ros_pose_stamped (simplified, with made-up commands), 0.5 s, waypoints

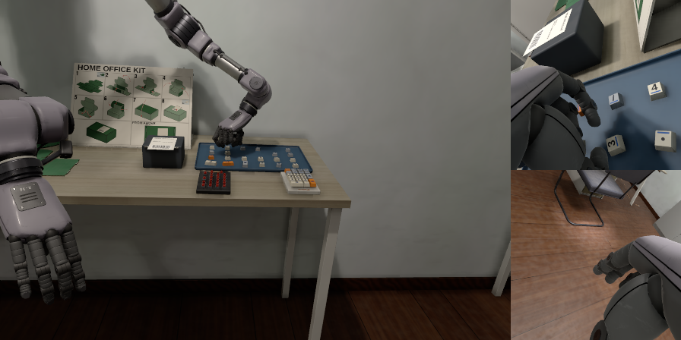R 611 -159 93, 0 0 -100, 100 0 0, 96, tips 15 -12 123, 26 105 124, 5 106 125, -16 106 122, -40 102 103. L 206 539 29, 0 0 -100, 25 97 0, 12, tips 16 -28 108, 23 -65 110, 5 -44 74, -11 -40 66, -27 -37 59. Base. Camera 1139 -298 460, -64 67 -38, 70 71 6
right_pose: {position: {x: 0.6110, y: -0.1588, z: 0.0932}, orientation: {x: 0.707, y: 0.707, z: 0.000, w: 0.001}}
right_gripper: {position: 0.0960}
right_thumb: {thumb_x: 0.0150, thumb_y: -0.0120, thumb_z: 0.1231}
right_index: {index_x: 0.0259, index_y: 0.1054, index_z: 0.1244}
right_middle: {middle_x: 0.0050, middle_y: 0.1063, middle_z: 0.1253}
right_ring: {ring_x: -0.0161, ring_y: 0.1062, ring_z: 0.1217}
right_little: {little_x: -0.0397, little_y: 0.1020, little_z: 0.1032}
left_pose: {position: {x: 0.2056, y: 0.5394, z: 0.0293}, orientation: {x: 0.124, y: 0.992, z: -0.002, w: 0.000}}
left_gripper: {position: 0.0117}
left_thumb: {thumb_x: 0.0157, thumb_y: -0.0279, thumb_z: 0.1082}
left_index: {index_x: 0.0225, index_y: -0.0652, index_z: 0.1098}
left_middle: {middle_x: 0.0050, middle_y: -0.0439, middle_z: 0.0742}
left_ring: {ring_x: -0.0113, ring_y: -0.0401, ring_z: 0.0664}
left_little: {little_x: -0.0270, little_y: -0.0373, little_z: 0.0591}
base: {forward: 0.0000, left: 0.0000, turn_left: 0.000}

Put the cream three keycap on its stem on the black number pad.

right_pose: {position: {x: 0.6111, y: -0.1583, z: 0.0932}, orientation: {x: 0.707, y: 0.707, z: 0.000, w: 0.000}}
left_pose: {position: {x: 0.1998, y: 0.5401, z: -0.0013}, orientation: {x: 0.132, y: 0.991, z: 0.002, w: -0.001}}
left_gripper: {position: 0.0114}
left_thumb: {thumb_x: 0.0156, thumb_y: -0.0275, thumb_z: 0.1079}
left_index: {index_x: 0.0225, index_y: -0.0648, index_z: 0.1090}
left_middle: {middle_x: 0.0050, middle_y: -0.0437, middle_z: 0.0746}
left_ring: {ring_x: -0.0113, ring_y: -0.0409, ring_z: 0.0658}
left_little: {little_x: -0.0270, little_y: -0.0373, little_z: 0.0595}
base: {forward: 0.0000, left: 0.0001, turn_left: 0.000}
